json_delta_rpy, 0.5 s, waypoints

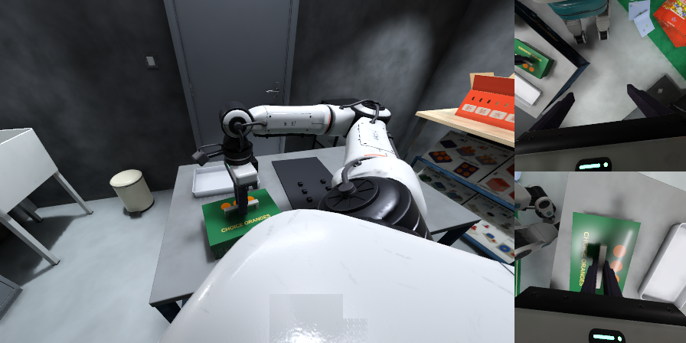R 300 -376 95, 0 0 -100, 74 -67 0, 13. L 439 47 440, 0 0 -100, 0 100 0, 128. Base. Head -64 35. Camera 108 -79 476, 35 -73 -58, -90 -43 0

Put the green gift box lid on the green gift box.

{"right": {"position": {"x": 0.1, "y": 0.1, "z": -7.5}, "rotation": {"roll": -0.6, "pitch": -0.3, "yaw": -0.4}, "grip": 0.31}, "left": {"position": {"x": -0.7, "y": -0.1, "z": 0.0}}}
